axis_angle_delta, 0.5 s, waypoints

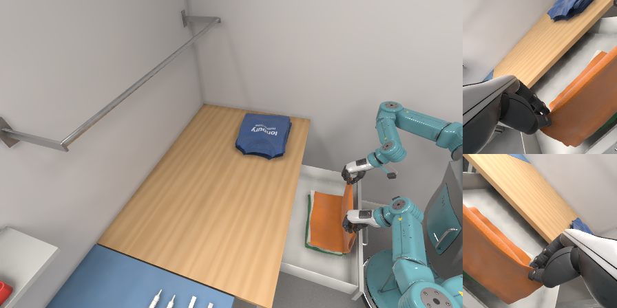R 469 -119 860, 1 0 -100, 100 7 1, 0, tips 15 36 125, 21 50 126, 5 50 125. L 460 118 860, 0 0 -100, -100 5 0, 0, tips 16 -35 124, 21 -51 126, 4 -47 126. Base. Camera 686 691 1730, 28 -66 -69, -94 -34 -6

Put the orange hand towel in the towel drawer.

right position: 10.6 0.0 -8.6; rotation: -0.07 1.00 0.01 10.1; thumb: 0.5 4.0 -2.1; index: -0.3 -2.7 -1.5; middle: 0.0 -1.3 -0.7
left position: 10.5 0.0 -8.5; rotation: 0.03 1.00 -0.01 10.0; thumb: 0.5 -3.9 -2.0; index: -0.3 2.7 -1.5; middle: 0.1 1.3 -0.8
base: 0.0 0.0 0.0
